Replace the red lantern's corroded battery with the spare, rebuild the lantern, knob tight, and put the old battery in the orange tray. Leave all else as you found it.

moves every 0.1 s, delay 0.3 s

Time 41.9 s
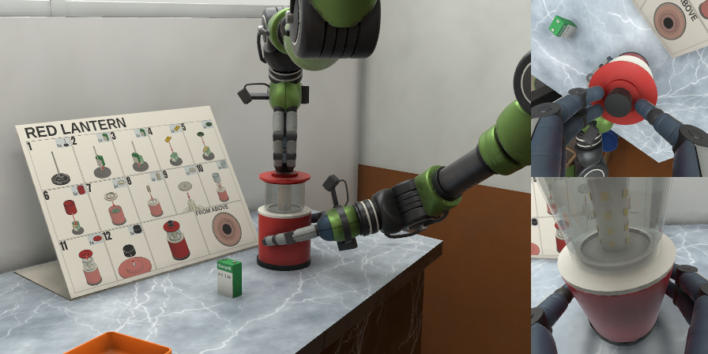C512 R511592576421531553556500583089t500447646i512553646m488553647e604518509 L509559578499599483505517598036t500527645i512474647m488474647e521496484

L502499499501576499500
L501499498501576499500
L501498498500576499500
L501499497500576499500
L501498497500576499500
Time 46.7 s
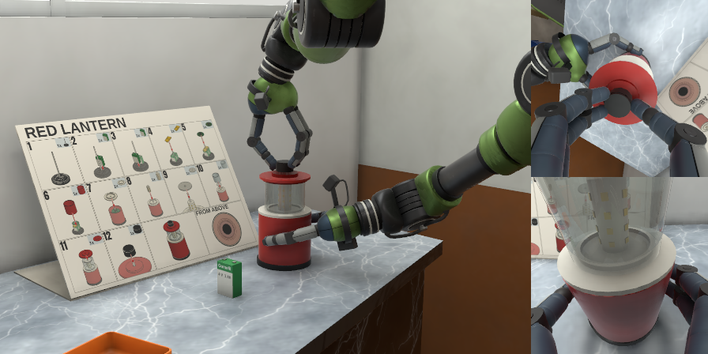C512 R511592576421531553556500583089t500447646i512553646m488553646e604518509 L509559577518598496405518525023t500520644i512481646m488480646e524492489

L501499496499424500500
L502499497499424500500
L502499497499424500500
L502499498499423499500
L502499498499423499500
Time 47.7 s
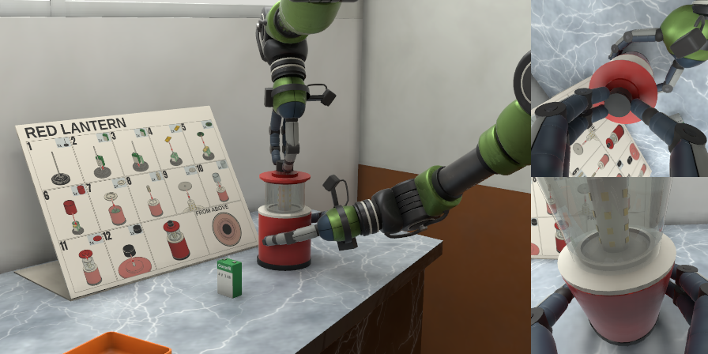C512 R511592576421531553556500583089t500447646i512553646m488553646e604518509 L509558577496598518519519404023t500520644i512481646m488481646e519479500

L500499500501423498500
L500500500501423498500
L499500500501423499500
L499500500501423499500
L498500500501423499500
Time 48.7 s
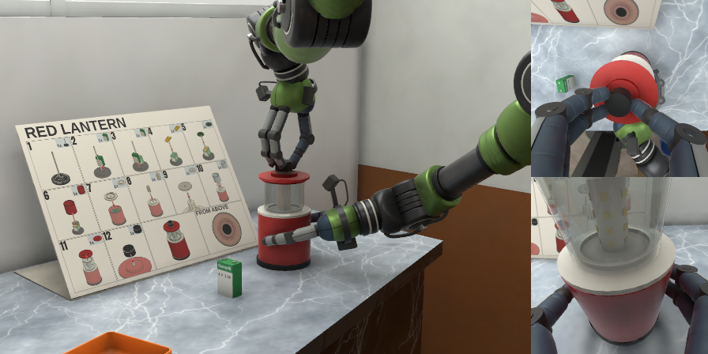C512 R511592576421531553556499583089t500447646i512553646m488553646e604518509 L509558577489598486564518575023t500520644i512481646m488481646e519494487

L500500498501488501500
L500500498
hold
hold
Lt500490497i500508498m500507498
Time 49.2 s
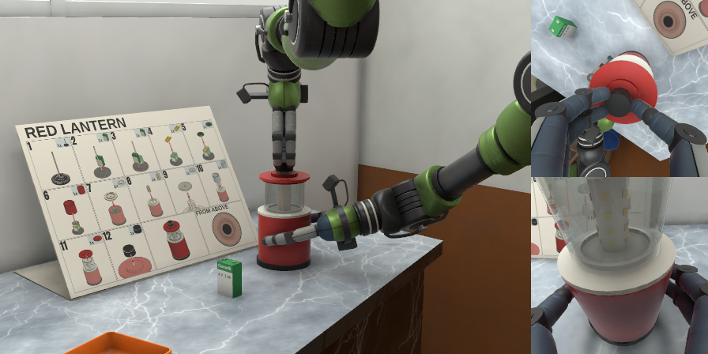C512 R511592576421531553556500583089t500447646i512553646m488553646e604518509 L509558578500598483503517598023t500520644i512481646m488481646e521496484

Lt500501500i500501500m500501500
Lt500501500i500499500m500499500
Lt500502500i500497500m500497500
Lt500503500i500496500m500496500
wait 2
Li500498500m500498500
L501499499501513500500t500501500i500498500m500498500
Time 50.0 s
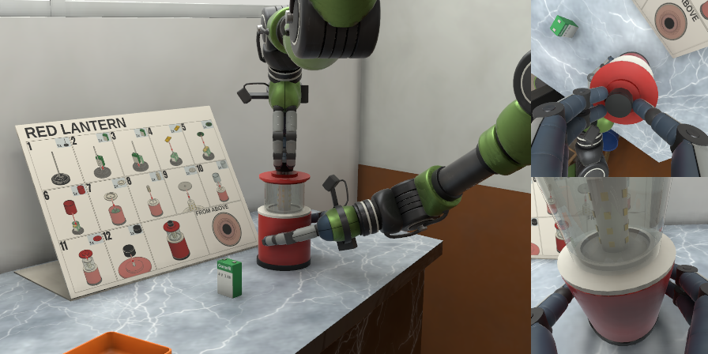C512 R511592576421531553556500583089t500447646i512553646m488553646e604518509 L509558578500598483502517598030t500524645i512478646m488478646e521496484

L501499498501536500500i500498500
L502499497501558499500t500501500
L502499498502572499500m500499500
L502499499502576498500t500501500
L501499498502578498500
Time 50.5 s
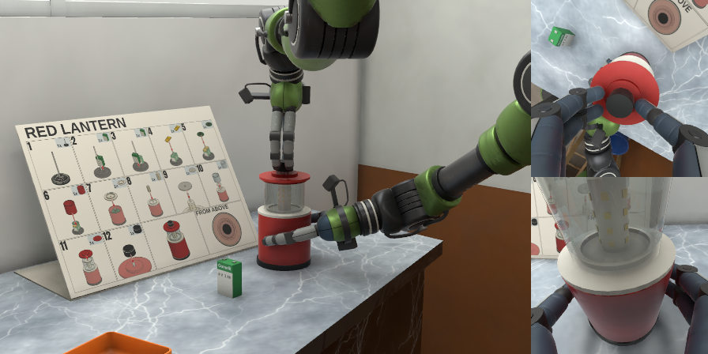C512 R511592576421531553556500583089t500447646i512553646m488553646e604518509 L509559577496598483523517596035t500526645i512474647m488474646e521496484

L501498499501578497500
L501499498501578497500
L500498498500578497500
L500499497499578497500
L501498497499565497500
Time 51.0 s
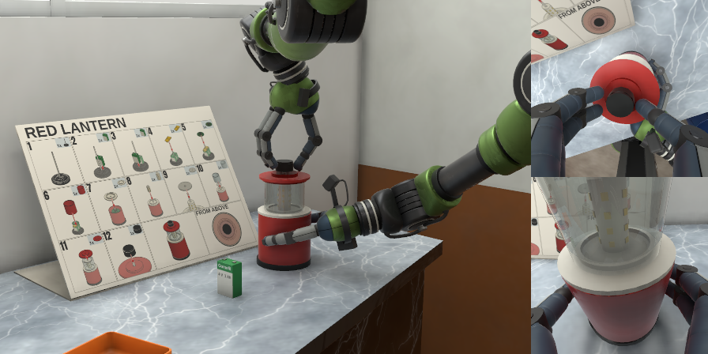C512 R511592576421531553556500583089t500447646i512553646m488553646e604518509 L509559577485599494592516537037t500527645i512474647m488474646e518492489

L502498497499541498500
L501498497499519499500
hold
hold
hold
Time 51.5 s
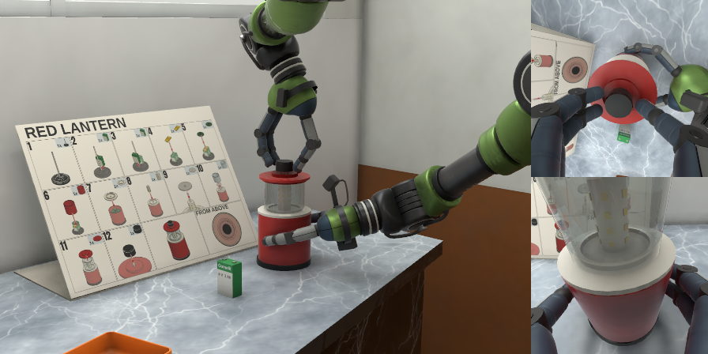C512 R511592576421531553556500583089t500447646i512553646m488553646e604518509 L510559577490599507581512443037t500527645i512474647m488474646e516479500

Lt500497500i500504500m500504500
Lt500496500i500505500
Li500505500m500504500
Lt500496500i500505500m500504500
Lt500496500i500504500m500504500
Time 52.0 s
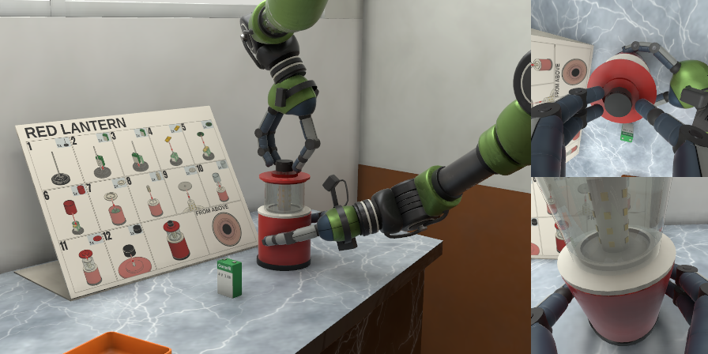C512 R511592576421531553556500583089t500447646i512553646m488553646e604518509 L510558577490599507580512441034t500526645i512476647m488475646e516477501

Li500500499
Lt500493498i500507498m500505499
Lt500484494i500514495m500512496
L501499498500496500500t500483493i500516495m500513495
L501498500501476500500
L501498501501453500500t500485494m500512496
L500498501501434500500t500486495i500514496
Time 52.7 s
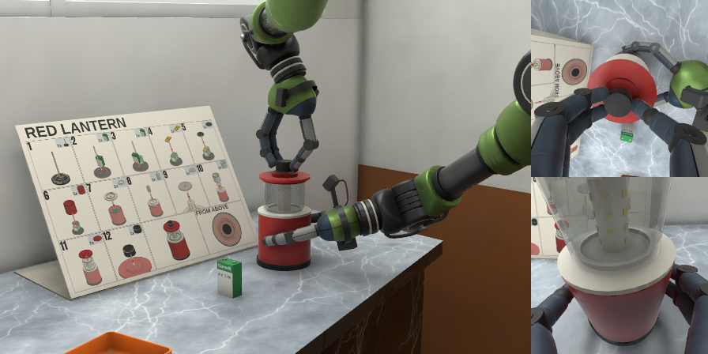C512 R511592576421531553556500583089t500447646i512553646m488553646e604518509 L510559577490599507580512441023t500520645i512480646m488481646e516477501

L500498501501426500500
L500498501501423499500t500483494i500515495m500512496
L500498500501422499500t500481493i500516494m500513495
L499498500501422499500t500480492i500517494m500515495
L499498500501422500500m500514495
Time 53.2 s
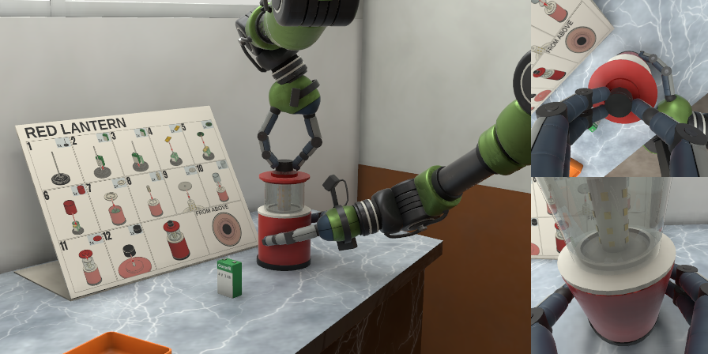C512 R511592576421531553556500583089t500447646i512553646m488553646e604518509 L510558577487599500599513498023t500521644i512481647m488481646e516486494

L498498500501422500500t500481492i500516494
L498498500501426500500m500513495
L499497500501446500500
L500496499t500482493
L500496499
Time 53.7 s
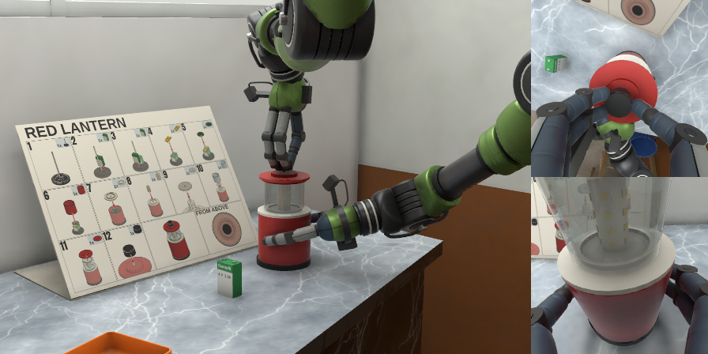C512 R511592576421531553556500583089t500447646i512553646m488553646e604518509 L509558577495599488538513592023t500521644i512481646m488482646e520497483

Lt500488496i500511496m500509497
Lm500508497
hold
Lm500509497
hold
L500495499
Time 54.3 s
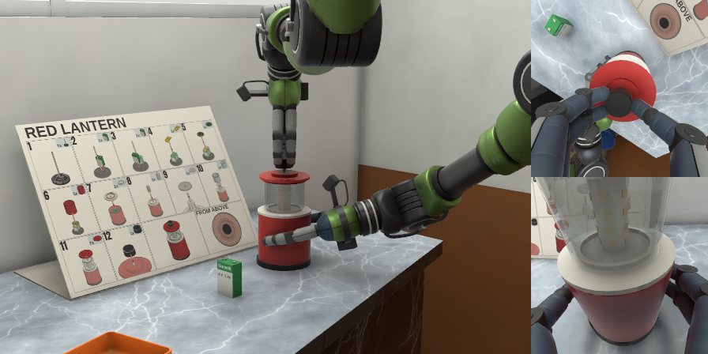C512 R511592576421531553556500583089t500447646i512553646m488553646e604518509 L509557578500599488503512599023t500521644i512481647m488481646e522499481

Ri500472498m500473497 L500488499
L493479502500502501500
L482472507498505502500
R501498499 L467465515497510503500
R500496499 L453461520495515504500
R500493499501500500500 L443456523495520506500
R500489498 L439454521495524507500
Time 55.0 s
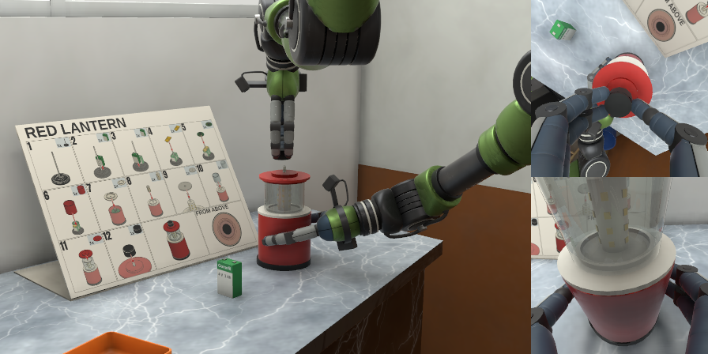C512 R511592576421531553556500583089t500447646i512553646m488553646e604518509 L507552578499599487505513599023t500521644i512480647m488481646e521498483

R500484498 L439454518496530510500t500485495i500514495m500511496
R500479498 L441458514497538513500t500483493i500516494m500513495
R500475499 L447465509497545516500t500481493i500517494m500515495
R500471499 L457473504497552517500
R500467499 L467482497496555518500
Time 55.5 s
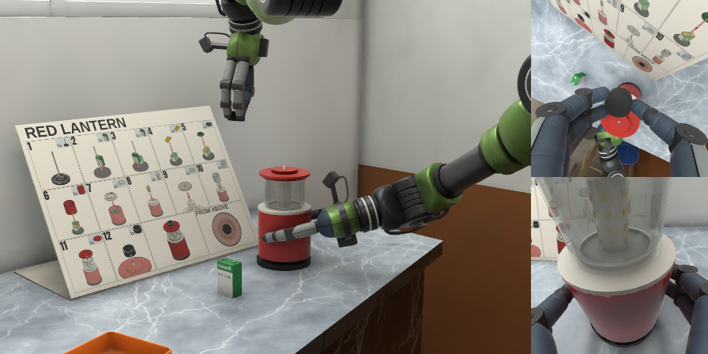C512 R511590576421531553556500583089t500447646i512553646m488553646e605518507 L486536587486597482530521593023t500521644i512481647m488481646e511481497

R500464499 L477489490496557518500t500487496i500513496m500510497
R500462499 L485496482496558519500m500509497
R500461499 L492501474496558518500t500487496i500512496
R500457499 L498506466497558517500t500485494i500514495m500511496
R500451499 L503510459498558516500t500483494i500515495m500512496
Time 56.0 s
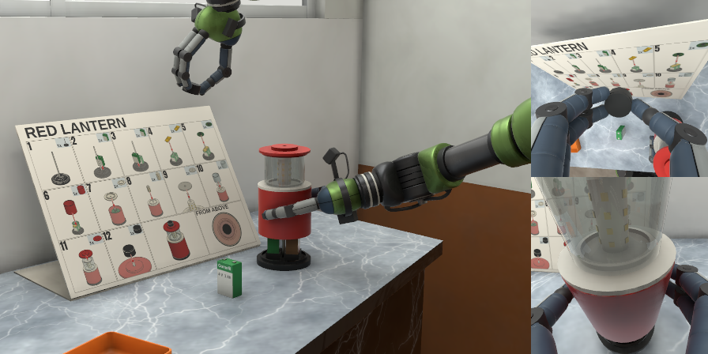C512 R511579576421531554556499583089t500447646i512553646m488553646e610518501 L467525589456590499576538552023t500520644i512481646m488481646e506477499

R501445502 L509516454498559515500t500481493i500516494m500513495
R502442508500498501500 L515522449498559515500
R504446519500496501500 L523529447497558515500t500482493
R507457533500493500500 L532537447496557515500
R510470546500490500500 L538542449493555514500
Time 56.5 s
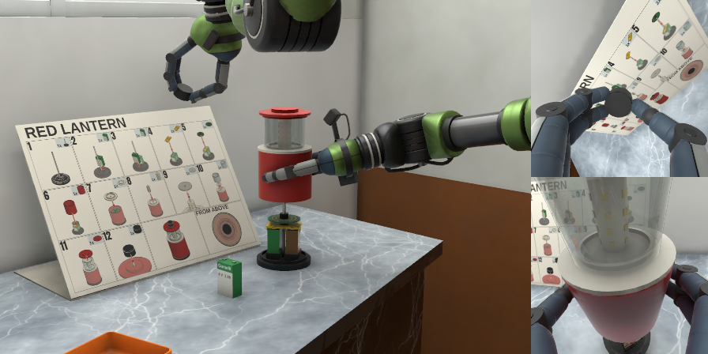C512 R511561576421531553556499583089t500447646i512553646m488553646e614518495 L466527577450578537579559483023t500520644i512481646m488481646e509496481

R512483555501488500500 L542546451490553513500
R513492559500488500500 L544548454487550511500
R513497561500488500500 L545551456484547510500
R513498561500488500500 L545552458482544509500
R513499561500487500500 L544553459481541508500
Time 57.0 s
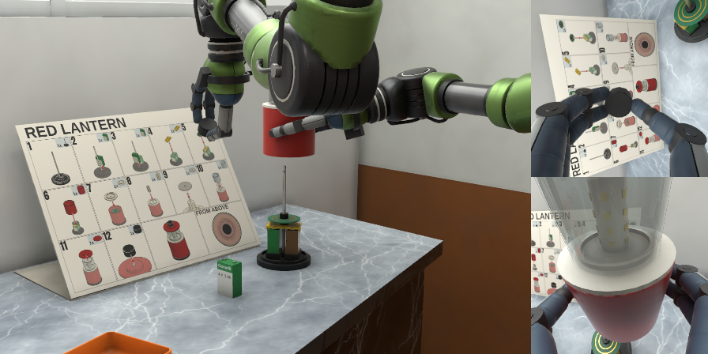C512 R513545589416531545547500588089t500447646i512553646m488553646e608518504 L479542557476574563530567432023t500520644i512481646m488481646e517511457

R513499556500488500500 L543554461480540506500
R511498549500490499500 L542556461480539506500
R508498535500493499500 L541557462479539505500
R504497519 L541558463479539506500
L539558463480538505500t500488496i500512496m500509497
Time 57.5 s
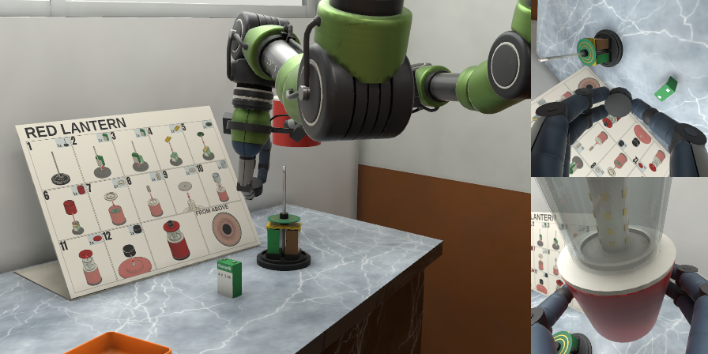C512 R518545614409530529531500595089t500447646i512553646m488553646e600512533 L497563540503587549474548416023t500520644i512481646m488481646e524516445

L537557465481536505500
L529551471485529504500
L518543481490519502500t500486495i500513495m500510497
R500499499 L508532490t500484494i500515495m500512496
L503522496t500482493i500516494m500513495
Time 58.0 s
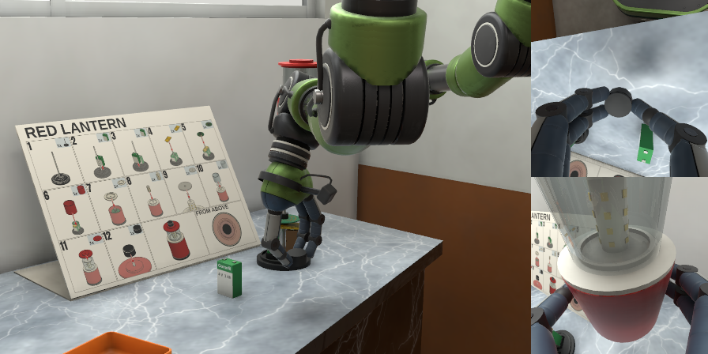C512 R520545623408531524525500597089t500447646i512553646m488553646e598506545 L514588525514597517429522433023t500521645i512481647m488481646e528516442

L501513498500501500500
Lt500488496i500512496m500509497
L500502499
Lt500487496i500513496
Lt500485495i500515495m500511497
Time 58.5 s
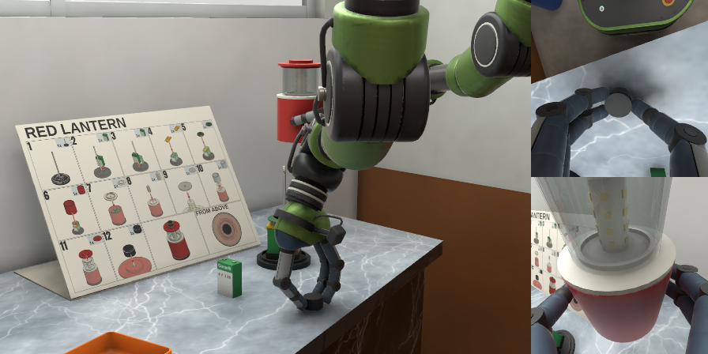C512 R520545623408531524525500597089t500447646i512553646m488553646e598506546 L518601520514599506418515444023t500520645i512481646m488481646e529516445

Lt500483493i500516494m500513495
Lt500486495i500513496m500511497
Lt500495499i500504499m500504499
Lt500501500i500499500m500499500
Lt500503500i500498500m500498500
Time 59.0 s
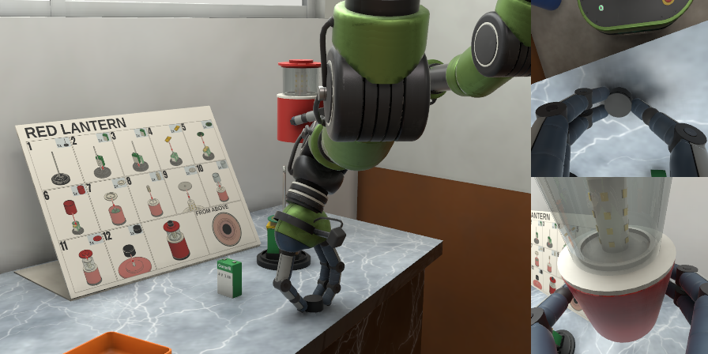C512 R520545623408531524525500597089t500447646i512553646m488553646e598506546 L518601520514599506418515445023t500520644i512481647m488481646e529516445

Lt500504500i500498499m500497499
Lt500505500i500497499m500497499
Lt500516501i500487499m500487500
Lt500528501i500479500m500480501
Lt500535500i500479500m500479501
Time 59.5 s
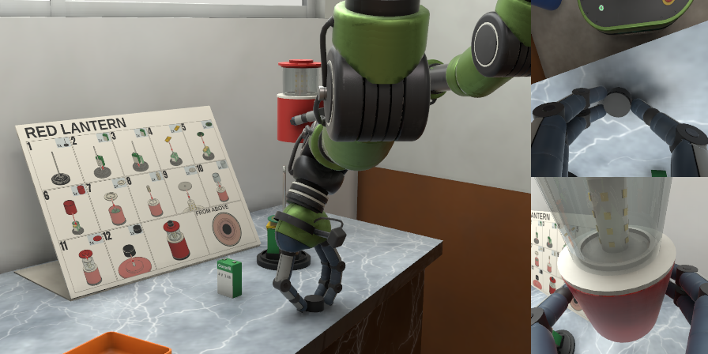C512 R520545623408531524525500597089t500447646i512553646m488553646e598506546 L519602520514599506418515445027t500521644i512477647m488478646e529516445

Lt500533499
Lt500527498
Lt500520498
Lt500513498
Lt500507499
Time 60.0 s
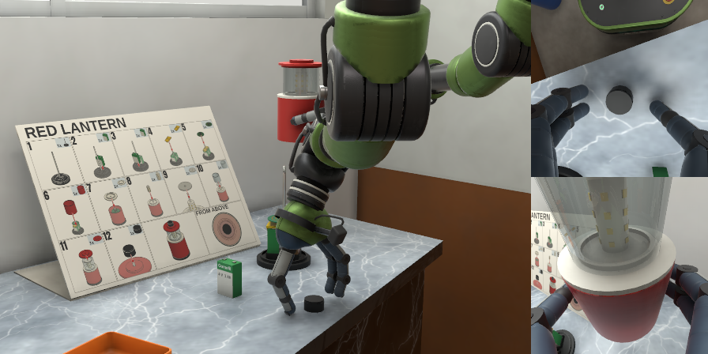C512 R520545623408531524525500597089t500447646i512553646m488553646e598506546 L519601521514599506418515445076t500548645i512455646m488456647e529516445

L499502496t500502500
L499499496t500499501
L499493497t500496502
L499481501501501499500t500494502
L498467510503503500500t500491502
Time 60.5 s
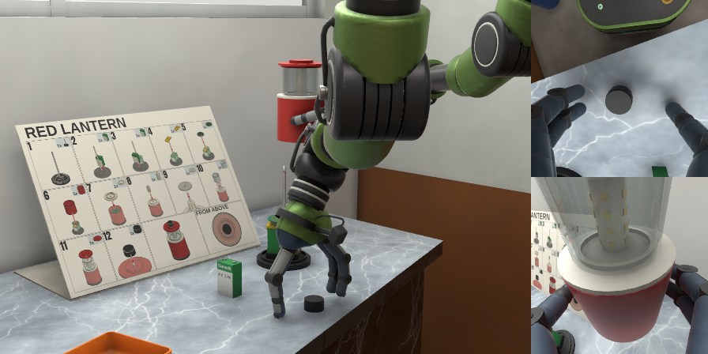C512 R520545623408531524525500597089t500447646i512553646m488553646e598506546 L519601521513599506418514445091t500562643i512453646m488454647e529516445

L494461529507510503500t500491501
L491461548512516506500t500493500
L488462563515520508500t500495500
L486462569516522509500
L484463570516522509500t500499500
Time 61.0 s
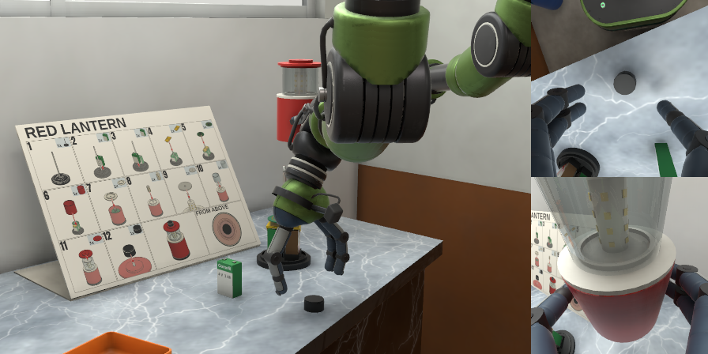C512 R520545623408531524525500597089t500447646i512553646m488553646e598506545 L518593524513599508416515448083t500553646i512453646m488454647e529516444

L483465569517522510500
L484474569517521509500
L487485567517520508500
L492500555514517505500
L497511539511512503500
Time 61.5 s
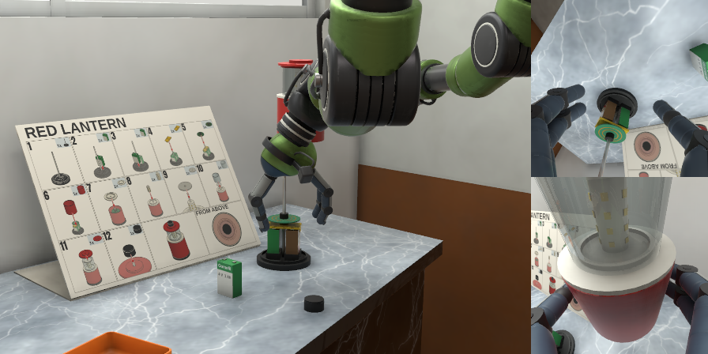C512 R520545623408531524525500597089t500447646i512553646m488553646e598506545 L511577554506596528402512481078t500548646i512453646m488454647e529513455

L500512521507507501500
hold
hold
hold
hold
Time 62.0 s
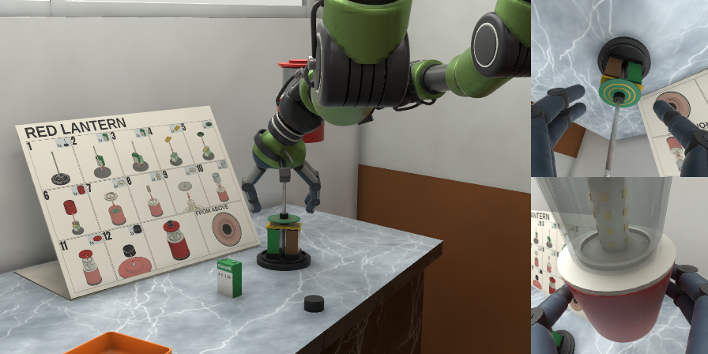C512 R520545623408531524525500597089t500447646i512553646m488553646e598506545 L509577573507591540400507502078t500548646i512453646m488454647e528509465

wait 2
L500506502
L500513505500499500500
L500518508
L501520509
L501518508
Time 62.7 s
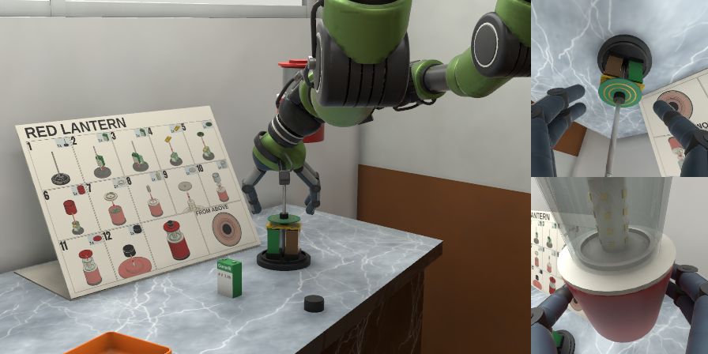C512 R520545623408531524525500597089t500447646i512553646m488553646e598506545 L509578574508591542400507503078t500548646i512453646m488454647e527509465

L501515506
L501509503
hold
hold
hold
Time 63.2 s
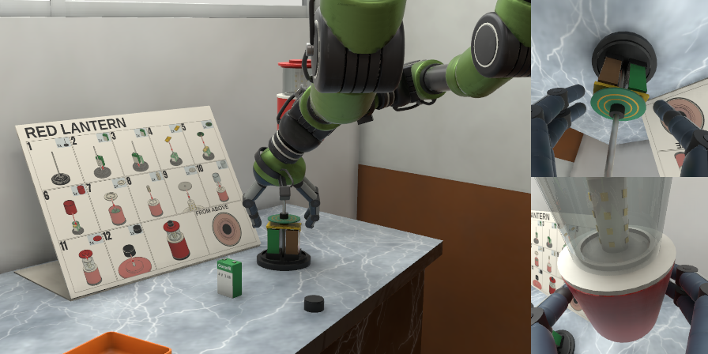C512 R520545623408531524525500597089t500447646i512553646m488553646e598506545 L509586577507591541400507502078t500548646i512453646m488454647e527505472

hold
Lt500487500i500514500
hold
hold
Li500505500
Lt500495499i500507500
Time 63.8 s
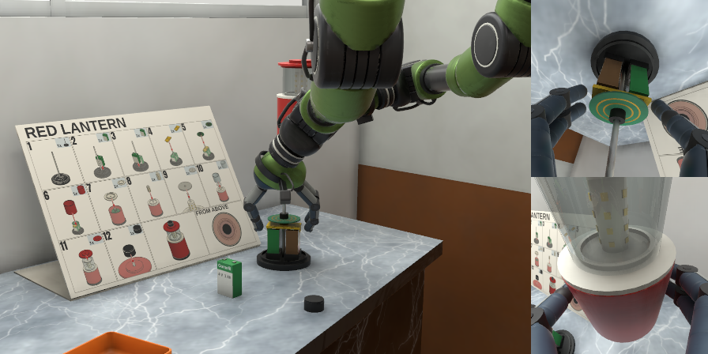C512 R520545623408531524525500597089t500447646i512553646m488553646e598506545 L509587578507591542400507502069t500542646i512459646m488454647e527505473

Lt500493499i500511500
Lt500492499i500514500
Lt500491498i500517498
Lt500490498i500519497
Lt500488498i500518496
hold
